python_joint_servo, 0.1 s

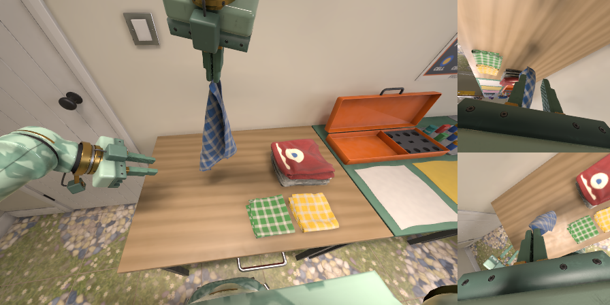R joints 141 17 -98 98 140 -102 130, 463 -24 1231, 40 2 -92, -30 -94 -16, 2. L joints 45 62 -36 129 103 -74 -6, 440 170 1003, 31 -63 -71, 95 26 18, 28. Torso joints 313. Base. Head -8 48. Camera 154 -11 1347, 66 -9 -74, -14 -99 0
right.servo_j([2.468, 0.300, -1.710, 1.705, 2.447, -1.774, 2.263])
right.gripper.move(0.002)
left.servo_j([0.785, 1.079, -0.636, 2.245, 1.804, -1.284, -0.105])
left.gripper.move(0.028)
torso.move(0.313)
base.move(0.000, 0.000, 0.000)
head.move(-0.139, 0.837)

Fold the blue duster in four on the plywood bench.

right.servo_j([2.479, 0.287, -1.725, 1.691, 2.456, -1.777, 2.290])
right.gripper.move(0.000)
left.servo_j([0.764, 1.078, -0.620, 2.233, 1.852, -1.242, -0.126])
